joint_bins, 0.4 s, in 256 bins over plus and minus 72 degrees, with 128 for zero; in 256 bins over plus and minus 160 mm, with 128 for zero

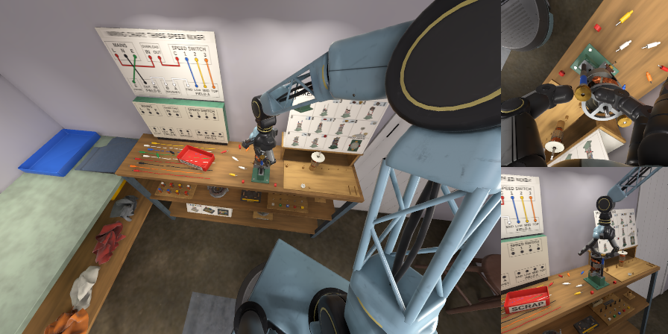R joints -34 24 19 109 -10 48 -4, 465 459 187, -1 0 -100, 47 88 0, 30, tips 0 -28 158, 30 123 159, 0 25 160, -30 122 160. Torso joints 530. Camera 14 242 805, 50 31 -81, 53 -85 0

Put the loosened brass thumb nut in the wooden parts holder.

130 128 130 129 126 127 119 28 128 132 127 128 127 129 128 121 126 128 127 129 128
